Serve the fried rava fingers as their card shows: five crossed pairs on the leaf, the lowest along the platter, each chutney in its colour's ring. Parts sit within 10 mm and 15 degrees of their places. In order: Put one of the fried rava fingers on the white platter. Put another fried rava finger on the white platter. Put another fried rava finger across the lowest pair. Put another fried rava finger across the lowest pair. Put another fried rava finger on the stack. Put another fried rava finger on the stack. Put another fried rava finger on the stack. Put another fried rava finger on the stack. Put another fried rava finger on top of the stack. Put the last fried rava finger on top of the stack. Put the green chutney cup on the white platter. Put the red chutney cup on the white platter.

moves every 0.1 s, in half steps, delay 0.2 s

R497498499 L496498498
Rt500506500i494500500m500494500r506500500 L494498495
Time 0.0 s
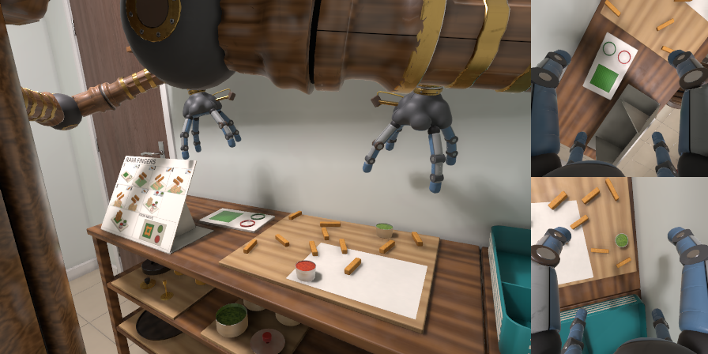C513 R593537429498595530600499508195t500390679i609500679m500609679r391500679e594493306 L456525497519598500568487428196t500610679i610500679m500390679r390500679e347489471

R499500498t500512500i489500500m500489500r511500500 L488496489
R499502498501498497500i489500500m500489500r511500500 L474490479500498500500
R499504498502496496500t500509500i489500500m500489500r511500500 L459484465500494500500e460494491
R501508497502496496500t500506500i489500500m500489500r511500500 L443480452500494500500e435464487
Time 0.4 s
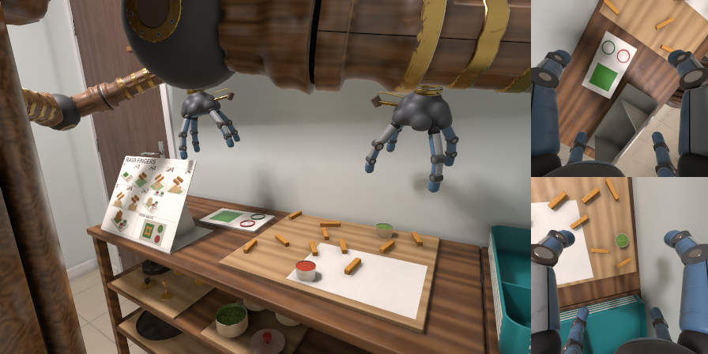C513 R593537430499595530600499508179t500401679i599500679m500599679r401500679e594493306 L453524495519598500568487428196t500610679i610500679m500390679r390500679e344489470

R502512499502496496500t500505500i489500500m500489500r511500500 L426476439500492500500e423466480
R502514499504494495500t500505500i489500500m500489500r511500500 L417472433499492498500e420488472
R504514499504494495500t500507500i489500500m500489500r511500500 L418472430497492499500e426488471
R504514499504494495500t500508500i489500500m500489500r511500500 L418472430498492501500e423456466
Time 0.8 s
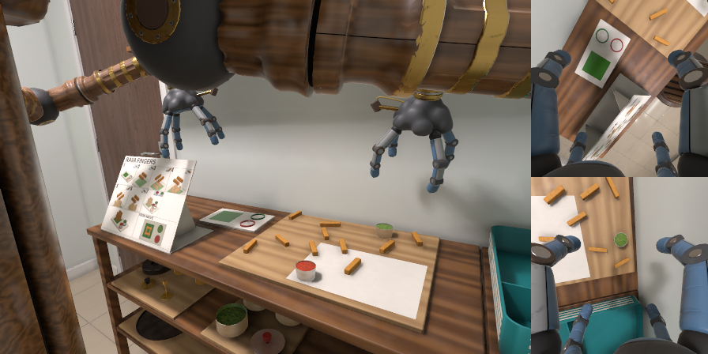C513 R594540430500595532599496512159t500408679i587500679m500587679r413500679e593495305 L439519483520598502572487432196t500610679i610500679m500390679r390500679e327484465

R503516501504496495500t500508500i489500500m500489500r511500500 L418472430497492502500e417458460
R503514501504496495500t500508500i489500500m500489500r511500500 L418470430496492501500e424478457
R503514501502494496500t500509500i489500500m500489500r511500500 L416472431497492499500e432490454
R503514501503494493500t500509500i488500500m500488500r512500500e499506506 L416474431498492501500e421464442
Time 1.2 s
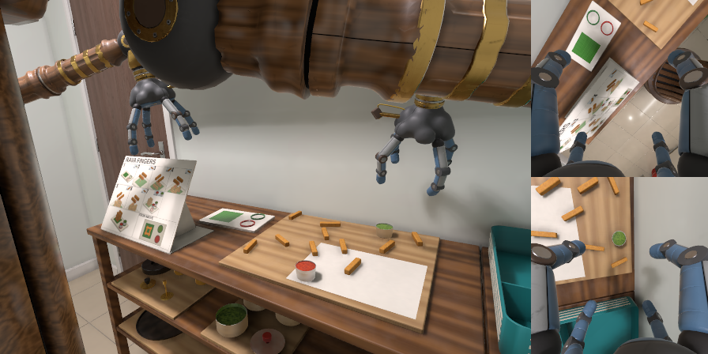C513 R596544430502594534598492516137t500418679i574500679m500574679r426500679e592498303 L421513467520598503577487437196t500610679i610500679m500390679r390500679e309477456

R504514499503494493500t500509500i488500500m500488500r512500500e496512498 L418474430497490502500e419446432
R503512498504494495500t500509500i488500500m500488500r512500500e496514498 L418470430496490501500e424464431
R504514499504496495500t500511500i487500500m500487500r513500500e497510499 L418472430497492499500
R503514501504496495500t500512500i487500500m500487500r513500500 L416472431498492501500
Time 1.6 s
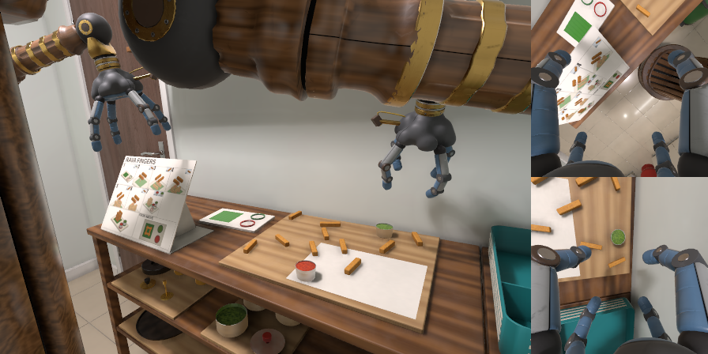C513 R597547431504593536597488520115t500428679i562500679m500562679r438500679e592500303 L406508454519598505581487442196t500610679i610500679m500390679r390500679e295471446

R503514501504494495500t500512500i487500500m500487500r513500500 L417472433497492502500
R503514501504494495500t500513500i487500500m500487500r513500500 L426476439496492501500e438482414
R504516499502494496500t500513500i487500500m500487500r513500500 L440480449e445460409
R504516499502494496500t500513499i494500499m500494499r506500499 L456484465497496502500
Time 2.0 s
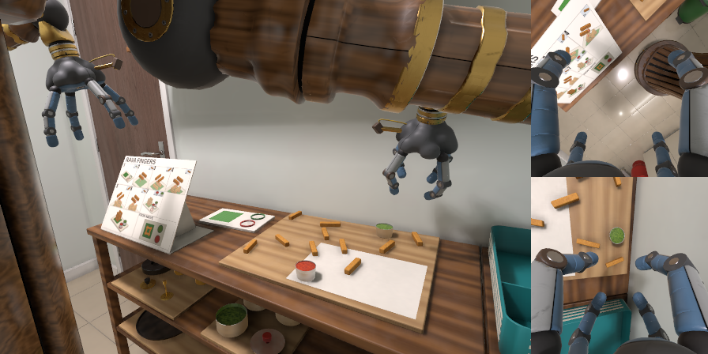C513 R598551431506592539596484524082t500444679i545500679m500545679r455500679e590503301 L387502438519598506584486448196t500610679i610500679m500390679r390500679e276468423

R504514499503494493500t500513499i494500499m500494499r506500499 L474488479
R506514501503496493500t500513500 L485492493
R506516501504496495500t500504498i490500497m500490497r510500497
R504516499504494495500t500501500i498500500m500498500r502500500
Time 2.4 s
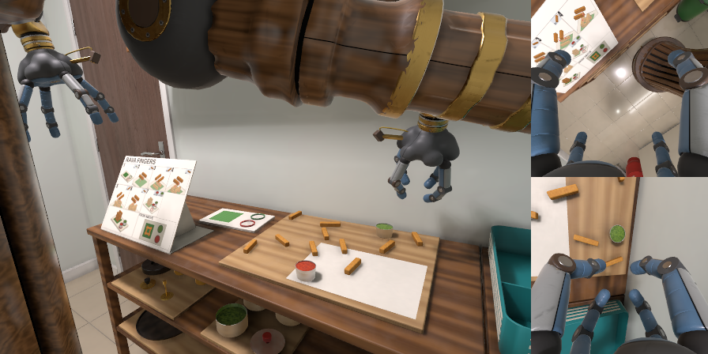C513 R600555431508591541594480528057t500460679i537500679m500537679r463500679e589506300 L380499433518598505585487450196t500610679i610500679m500390679r390500679e270464413

R503514498504494495500t500501500i501500500m500501500r499500500
R503512498504494495500t500510498i492500497m500492497r508500497
R504514499504494495500t500501501i502500501m500502501r498500501 L498500497
R504516499502494496500t500501500i498500500m500498500r502500500
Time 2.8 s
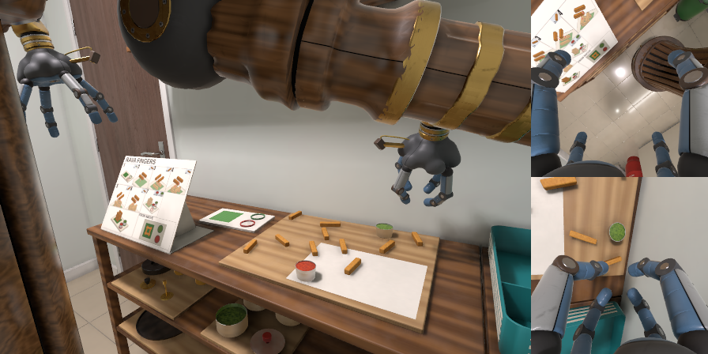C513 R601558432509590544592475531049t500464678i533500678m500533678r467500678e588509298 L380499433518598505585487450196t500610679i610500679m500390679r390500679e270464413

R504516499502496496500t500497501i506500502m500506502r494500502
R506514501504496495500
R504514499504494495500t500500501i503500501m500503501r497500501e497506495
R504514499504494495500
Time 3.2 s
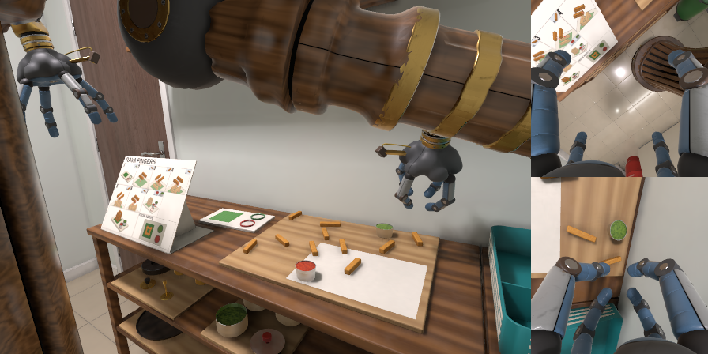C513 R603562432510588546590472534050t500465678i534500678m500534678r466500678e586512297 L380499433518598505585487450196t500610679i610500679m500390679r390500679e270464413

R504514499504494495500
R504514499503494493500
R504514499504496495500
R504514499504496495500
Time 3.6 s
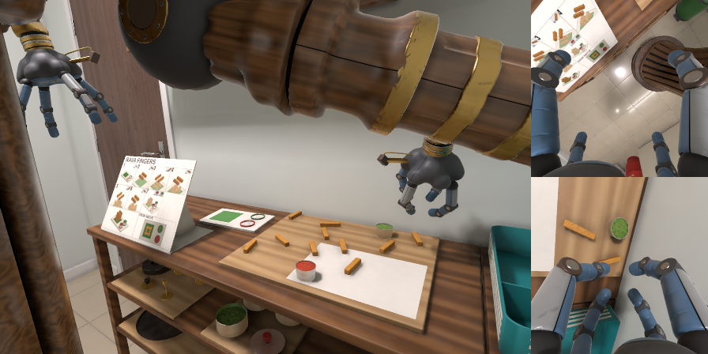C513 R604566432511587548587467538051t500465679i535500679m500535679r465500679e585513295 L380499433518598505585487450196t500610679i610500679m500390679r390500679e270464413

R504514499504494495500
R503514501502494496500
R502510499502496496500
R502506499
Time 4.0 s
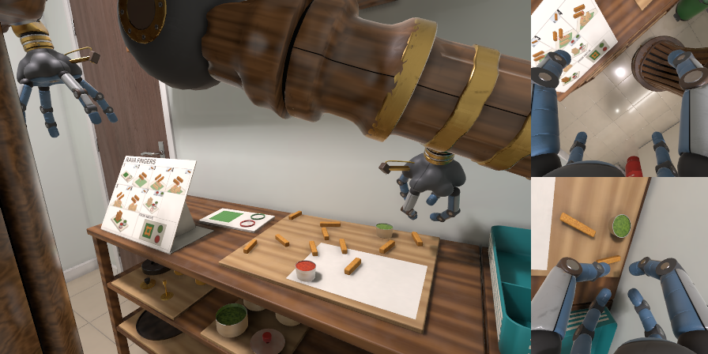C513 R605569433512585551584464541051t500465679i535500679m500535679r465500679e584516294 L380499433518598505585487450196t500610679i610500679m500390679r390500679e270464413

R502502499
R499500498500498500500
hold
R499498498
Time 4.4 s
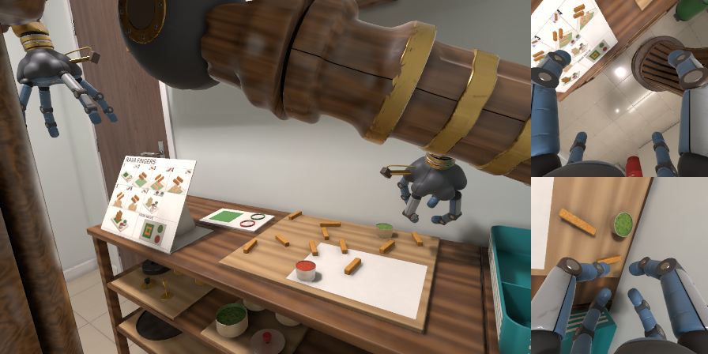C513 R606570433512585551583463542051t500465679i535500679m500535679r465500679e583517293 L380499433518598505585487450196t500610679i610500679m500390679r390500679e270464413

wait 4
R496496498
hold
hold
hold
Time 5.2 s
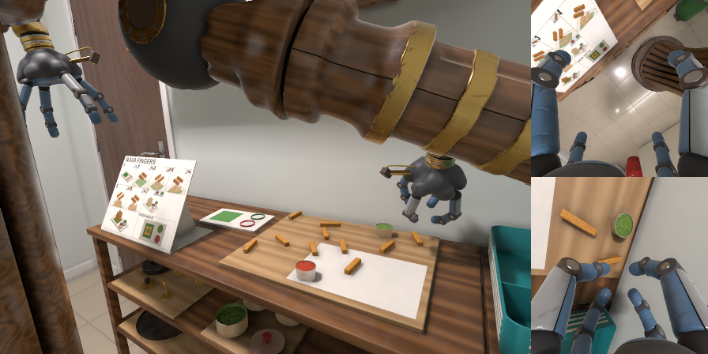C513 R605570433512585551583463542051t500465679i535500679m500535679r465500679e583517293 L380499433518598505585487450196t500610679i610500679m500390679r390500679e270464413

R503522515e502506518
R506546530e503518532
R507556539e501528540
R507556539t500504500i498500500m500498500r502500500e500528542
R506550530t500509500i492500500m500492500r508500500e495526532
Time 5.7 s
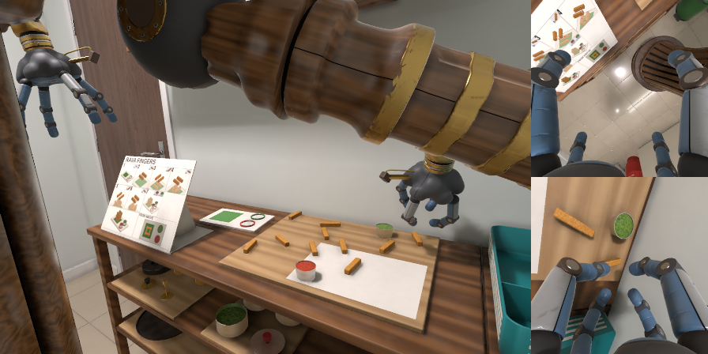C513 R606577437512585551583463542051t500465679i535500679m500535679r465500679e584520299 L380499433518598505585487450196t500610679i610500679m500390679r390500679e270464413

R502544518t500513500i488500500m500488500r512500500e493524522
R500532507t500506500i488500500m500488500r512500500e495518511
R498518501t500505500i494500500m500494500r506500500e496512505
R499506498t500502499i498500499m500498499r502500499e498504501
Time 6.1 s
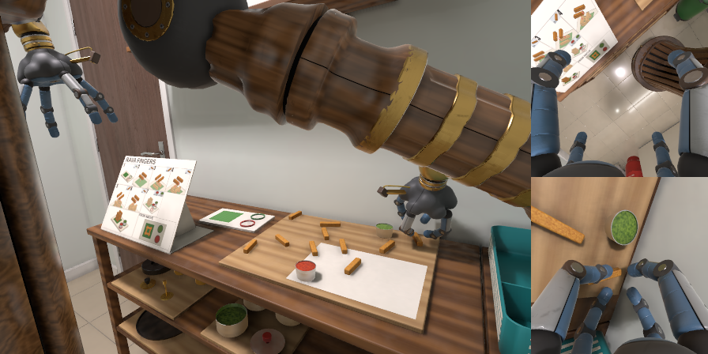C513 R608588443512585551583463542033t500475679i528500679m500528679r472500679e583525304 L380499433518598505585487450196t500610679i610500679m500390679r390500679e270464413

Rt500506498i495500497m500495497r505500497
Rt500509496i491500495m500491495r509500495
R497496499t500505498i495500498m500495498r506499498
R491480501502498499500
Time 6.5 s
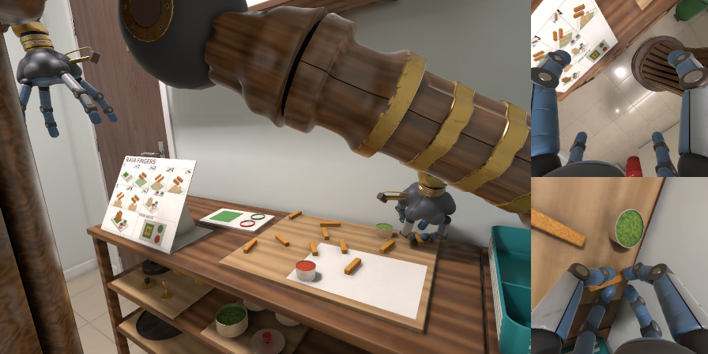C513 R608590444512585552583463542023t500479678i521500677m500521677r478501678e583525304 L380499433518598505585487450196t500610679i610500679m500390679r390500679e270464413

R482464505502496499500r504496498
R465458512499492498500
R447458522500488500500r504496498e515478521
R429460532500484500500e515480526
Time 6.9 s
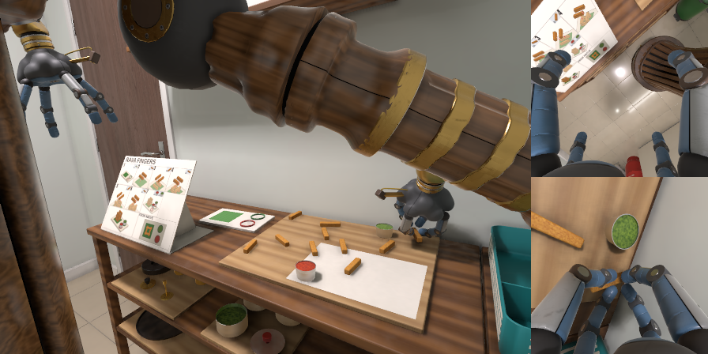C513 R605585445512585552582462543018t500480678i518500676m500518676r479502678e584524305 L380499433518598505585487450196t500610679i610500679m500390679r390500679e270464413

R418460537500480500500e515482536
R411462540500478500500e514484541
R410464538500478500500e513486544
R410468538500478500500e512488550
